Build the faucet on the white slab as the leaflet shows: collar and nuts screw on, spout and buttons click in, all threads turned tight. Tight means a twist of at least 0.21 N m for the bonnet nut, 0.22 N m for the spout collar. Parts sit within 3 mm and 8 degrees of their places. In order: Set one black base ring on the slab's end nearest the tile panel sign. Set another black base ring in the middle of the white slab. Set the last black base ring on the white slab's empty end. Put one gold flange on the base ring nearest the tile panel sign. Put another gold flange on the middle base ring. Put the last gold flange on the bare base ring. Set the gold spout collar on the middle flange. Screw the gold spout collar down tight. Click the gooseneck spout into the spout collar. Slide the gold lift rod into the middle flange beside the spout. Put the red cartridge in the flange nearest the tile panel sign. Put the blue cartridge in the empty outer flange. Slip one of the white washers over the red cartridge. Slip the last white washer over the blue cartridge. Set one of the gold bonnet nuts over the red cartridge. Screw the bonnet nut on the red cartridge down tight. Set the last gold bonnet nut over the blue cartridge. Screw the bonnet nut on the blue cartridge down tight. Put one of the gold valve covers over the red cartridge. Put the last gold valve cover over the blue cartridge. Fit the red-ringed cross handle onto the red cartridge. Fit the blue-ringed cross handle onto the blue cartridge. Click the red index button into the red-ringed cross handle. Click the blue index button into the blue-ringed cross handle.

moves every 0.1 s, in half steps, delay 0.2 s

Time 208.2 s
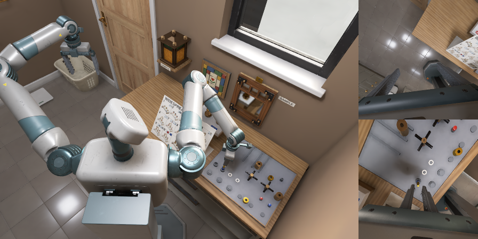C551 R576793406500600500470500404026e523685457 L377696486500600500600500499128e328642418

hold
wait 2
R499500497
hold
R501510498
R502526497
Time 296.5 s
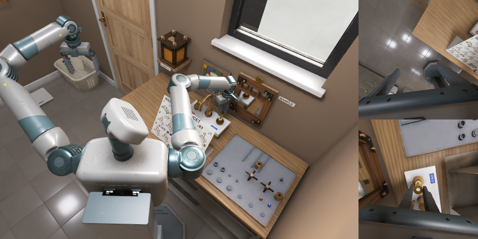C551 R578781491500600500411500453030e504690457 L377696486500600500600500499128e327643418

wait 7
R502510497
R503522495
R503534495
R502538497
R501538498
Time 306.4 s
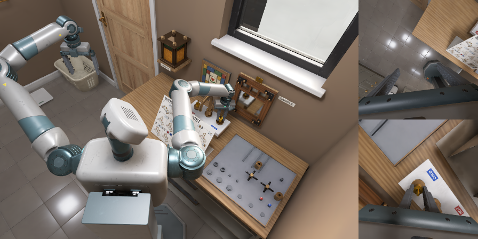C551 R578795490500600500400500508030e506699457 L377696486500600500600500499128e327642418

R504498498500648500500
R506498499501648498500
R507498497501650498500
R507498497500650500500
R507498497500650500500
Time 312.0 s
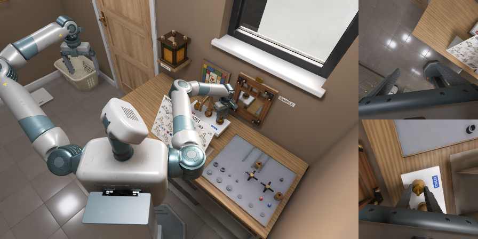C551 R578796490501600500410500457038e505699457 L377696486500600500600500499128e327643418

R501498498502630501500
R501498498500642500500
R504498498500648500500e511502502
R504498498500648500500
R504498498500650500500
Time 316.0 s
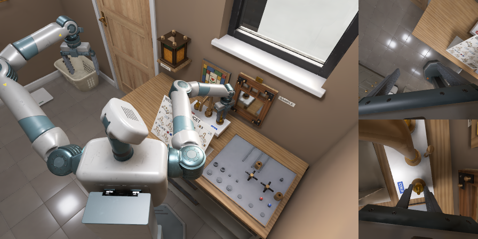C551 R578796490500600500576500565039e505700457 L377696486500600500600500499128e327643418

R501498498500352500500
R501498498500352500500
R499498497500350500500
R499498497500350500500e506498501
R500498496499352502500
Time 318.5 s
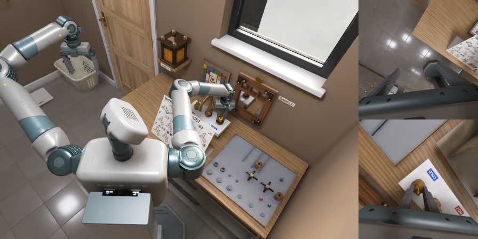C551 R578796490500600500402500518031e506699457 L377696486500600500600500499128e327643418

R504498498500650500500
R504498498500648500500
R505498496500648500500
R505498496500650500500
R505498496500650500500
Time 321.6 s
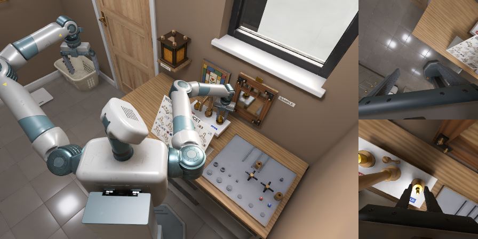C551 R578796490500600500596500471040e505700457 L377696486500600500600500499128e327642418

R501498498500350500500
R501498498500350500500e504500500
R501498498500358500500
R501498498500396500500
R501498498500440500500
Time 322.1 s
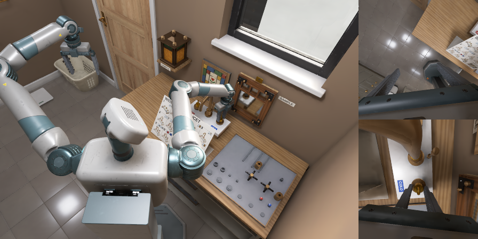C551 R578796490500600500576500565040e505700457 L377696486500600500600500499128e327642418

hold
hold
hold
hold
R500500496500510500460
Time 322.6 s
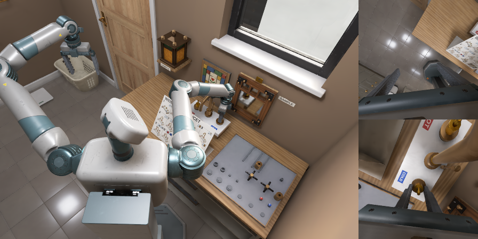C551 R578795490500600500539500592040e506700457 L377696486500600500600500499128e327643418

R500500496500526500500
R500500496500562500500
R500500496500598500500
R500500496500626500500
R500500496500638500500
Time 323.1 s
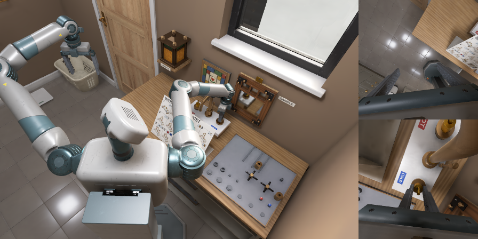C551 R578795491500600500549500587030e505700457 L377696486500600500600500499128e327642418

R500500496500642500500
R502500497500644500500
R502500497500644500500
R501498498500640500500
R503498499500604500500
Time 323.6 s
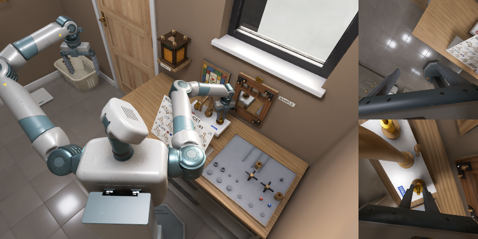C551 R578796490500600500599500517031e505700457 L377696486500600500600500499128e327642418

Re509498501
hold
hold
hold
hold
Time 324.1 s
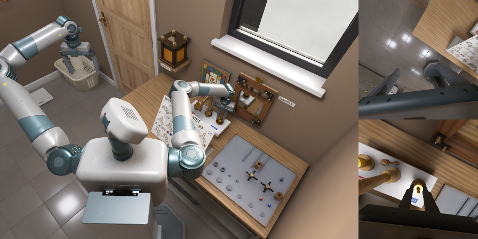C551 R578796490500600499589500455031e506700457 L377696486500600500600500499128e327642418

R502498497500500500513
R501494498
R501472498
R500442500
R500404500
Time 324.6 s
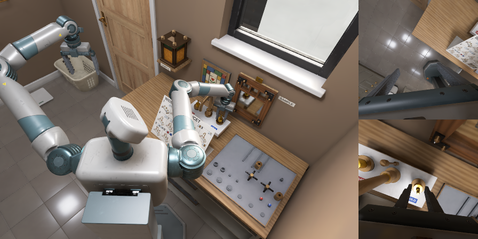C551 R578795490500600499589500454043e506700457 L377696486500600500600500499128e327642418

R498376499
R498360499500498500500
R494354501500492500500
R481356516500464500500
R465364530500430500500e483418489
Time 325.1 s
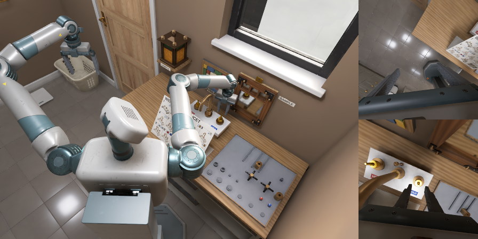C551 R578772491500600500589500455043e502686457 L377696486500600500600500499128e327642418

R449372544500402500500
R443380549500388500500
R439394552500384500500
R438412553500382500500
R438440553499382502500
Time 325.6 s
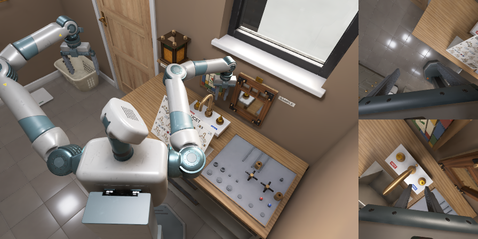C551 R570750498500600500600500505043e498673454 L377696486500600500600500499128e327643418

R440464555500382500500
R441484553500382500500e497490498
R441500553502382501500
R441524553502382501500
R438550553502382501500
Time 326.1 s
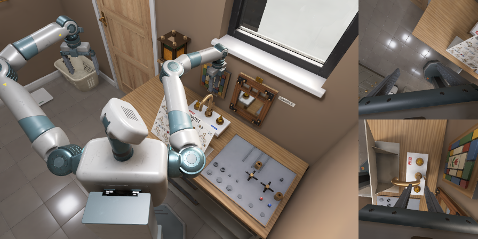C551 R558740509500600499566500576043e495667452 L377696486500600500600500499128e327642418

R438578553502382501500
R440596555502386501500
R444614548502396501500
R454624540502412501500
R471636524502440501500
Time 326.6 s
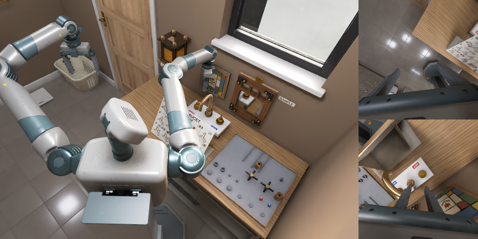C551 R546752520500600499492501600043e494672453 L377696486500600500600500499128e327642418

R485642512e523584512
R496646502
R501642498
R502626497
R502600497
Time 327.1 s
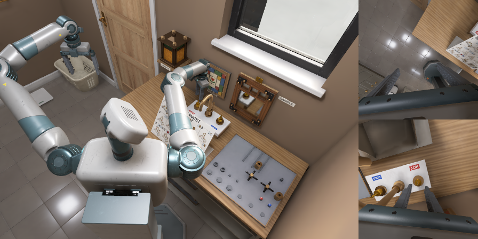C551 R541779525500600499459500591043e496687456 L377696486500600500600500499128e327642418

R499564497
R500532496
hold
hold
hold
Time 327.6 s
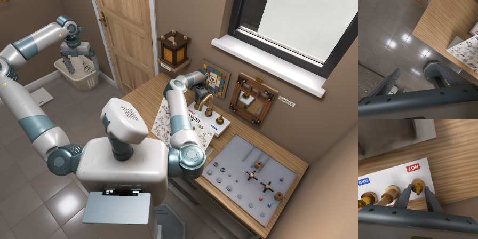C551 R541795525500600500459500591043e499698456 L377696486500600500600500499128e327642418

hold
R502498497500508500460
R500498496500522500460
R500498496500546500465
R500498496500570500500
R502498497500586500500
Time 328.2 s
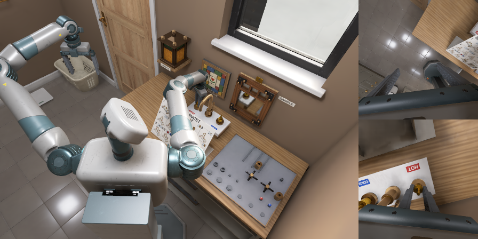C551 R541796525500600500462500593031e499699456 L377696486500600500600500499128e327642418

R502498497500590500500
R502498497500568500500
R502498497500542500500
hold
hold
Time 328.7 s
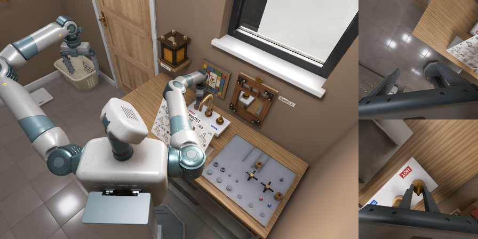C551 R540796525500600500511500599031e498700456 L377696486500600500600500499128e327642418

hold
hold
R502498497500502500523
hold
hold
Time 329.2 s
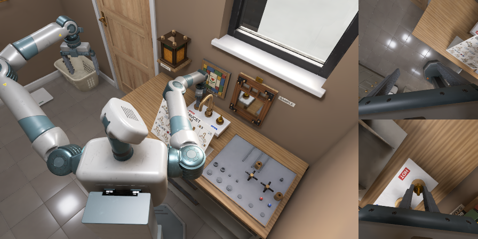C551 R540796525500600500518500598030e498700456 L377696486500600500600500499128e327642418

hold
R502482497
R502456497
R501418498
R503384499
R506362499
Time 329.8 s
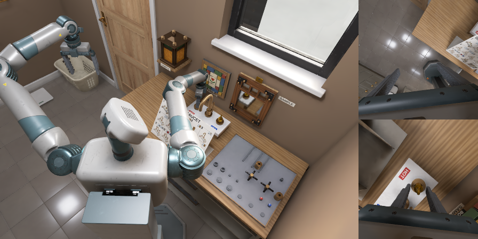C551 R541794525500600500519500598053e498699456 L377696486500600500600500499128e327642418

R507350500e504414498
R511348497e508414495
R519350493499504502500
R535358475499510502500
R554370456499518502500
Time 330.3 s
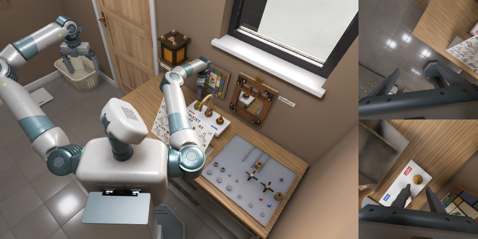C551 R541769525500600500519500598053e495683455 L377696486500600500600500499128e327643418

R570386433500526500500
R583408413500532500500
R588436397500538500500
R591470385500540500500
R588504381498540499500
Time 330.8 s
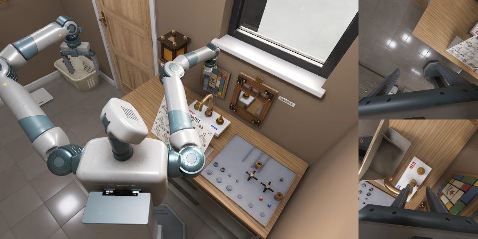C551 R551744517500600500531500595053e495668453 L377696486500600500600500499128e327642418

R587532380498540499500
R584552380498540499500e519510507
R581564381497540501500
R582570384497538501500
R584570385498538499500
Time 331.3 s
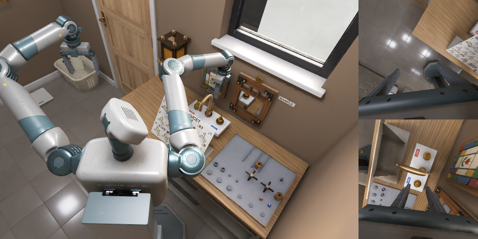C551 R568744495500600501555499583053e495663452 L377696486500600500600500499128e327643418

R584572388498538499500
R586570389498538499500
R588570390500538500500
R589572391500538500500e579536514
R588570392500538500500e590538511
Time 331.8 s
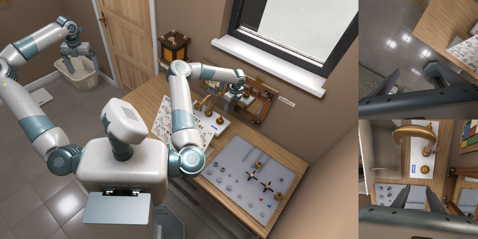C551 R583758473500600500575500566053e504668454 L377696486500600500600500499128e327642418

R588572392498538499500e592540508
R588570392498538499500e598548505
R588570392498538499500e603552501
R588570392500538500500e606554496
R588570392501538498500e608552490
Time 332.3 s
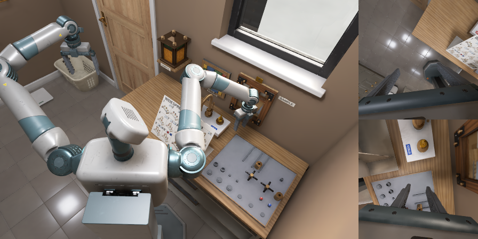C551 R601772452500600500590500545053e522675456 L377696486500600500600500499128e327643418

R587572391501540498500
R587570391501540498500
R587568391498538499500
R588564392498538499500
R579564403500534500500
